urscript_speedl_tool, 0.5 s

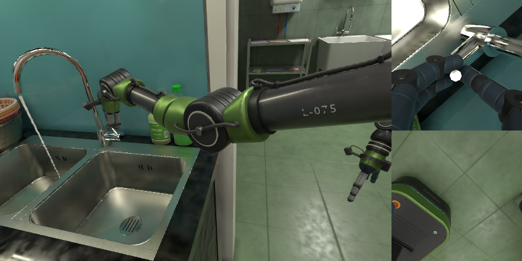R 537 576 563, -1 100 2, 81 -1 58, 126, tips 0 -75 146, 12 74 147, -12 74 147. L -342 330 703, -32 91 27, -53 -41 74, 0, tips 0 9 144, 12 -2 145, -12 -10 147. Camera 1270, -4 48 88, 100 8 0

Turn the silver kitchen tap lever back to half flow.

speedl(in_tool([0.000, 0.000, 0.000, 0.00, 0.00, 0.00]), a=5) # right
rq_move(0) # right
set_thumb([0.000, 0.000, 0.000]) # right
set_index([0.000, 0.000, 0.000]) # right
set_middle([0.000, 0.000, 0.000]) # right
speedl(in_tool([-0.001, 0.000, 0.000, 0.00, 0.00, 0.00]), a=5) # left
rq_move(191) # left
set_thumb([0.000, 0.041, 0.004]) # left
set_index([0.000, -0.049, 0.002]) # left
set_middle([0.000, -0.044, 0.000]) # left
